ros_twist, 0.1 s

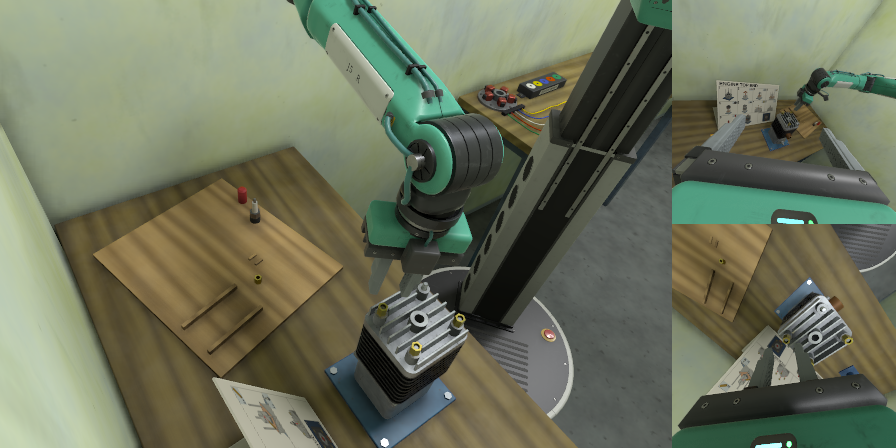R 520 -345 281, 5 -8 -100, -33 94 -10, 30. L 556 102 520, 18 -92 -34, -91 -29 29, 110. Camera 889 -359 754, -68 -12 -72, -29 95 11

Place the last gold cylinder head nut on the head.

right_twist: {linear: {x: -0.120, y: -0.158, z: -0.114}, angular: {x: -0.41, y: -0.08, z: 1.32}}
right_gripper: {position: 0.031}
left_twist: {linear: {x: 0.000, y: 0.000, z: 0.000}, angular: {x: 0.00, y: 0.00, z: 0.00}}
left_gripper: {position: 0.110}
